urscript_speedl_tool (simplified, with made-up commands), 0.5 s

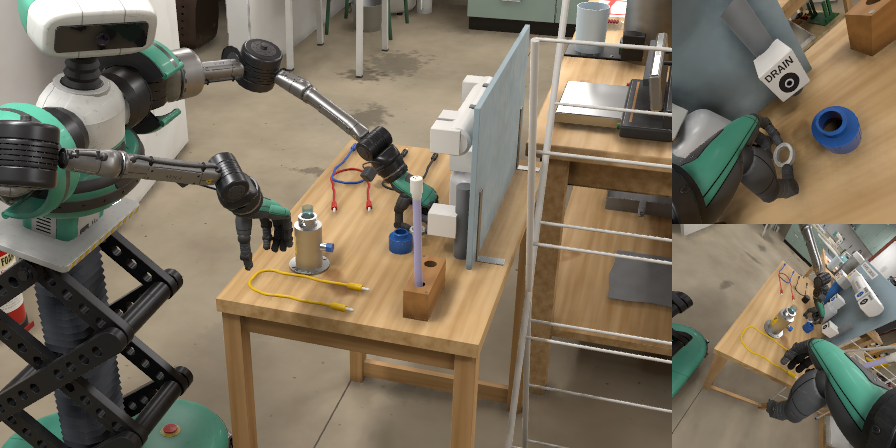R -151 842 1504, 0 100 -1, 44 1 90, 59, tips 15 10 124, 21 84 125, 4 84 125, -12 85 122, -27 84 111. L 163 1004 1871, 1 100 -1, -94 1 33, 18, tips 17 -23 106, 17 -69 107, 6 -44 63, -10 -42 56, -22 -41 51. Base. Camera 1760, -1 46 89, 100 2 0

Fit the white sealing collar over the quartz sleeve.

right: speedl(in_tool([0.000, 0.000, 0.000, 0.00, 0.00, 0.00]), a=5)
right: rq_move(98)
right: set_thumb([0.000, 0.000, 0.000])
right: set_index([0.000, 0.000, 0.000])
right: set_middle([0.000, 0.000, 0.000])
right: set_ring([0.000, 0.000, 0.000])
right: set_little([0.000, 0.000, 0.000])
left: speedl(in_tool([0.024, 0.018, -0.076, 0.00, 0.00, 0.10]), a=5)
left: rq_move(246)
left: set_thumb([0.000, 0.000, 0.000])
left: set_index([0.000, 0.000, 0.000])
left: set_middle([0.000, 0.000, 0.000])
left: set_ring([0.000, 0.000, 0.000])
left: set_little([0.000, 0.000, 0.000])
set_base([0.000, 0.000, 0.000])
